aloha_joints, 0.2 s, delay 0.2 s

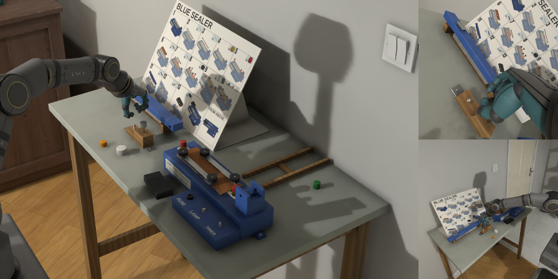R joints -47 41 -26 71 12 36 10, 582 294 65, 0 0 -100, 96 27 0, 7, tips 15 26 90, 15 54 91, 5 37 62. Torso joints 418. Base. Camera -109 -1179 1018, 45 71 -54, 85 -53 0
[-0.821, 0.713, -0.453, 1.234, 0.202, 0.622, 0.167, 0.09, 0.015, 0.026, 0.090, 0.015, 0.054, 0.091, 0.005, 0.037, 0.062, 0.418, 0.000, 0.000, 0.000]

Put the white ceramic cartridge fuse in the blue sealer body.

[-0.817, 0.727, -0.444, 1.245, 0.207, 0.592, 0.163, 0.09, 0.015, 0.025, 0.091, 0.015, 0.054, 0.091, 0.005, 0.037, 0.062, 0.418, 0.000, 0.000, 0.000]
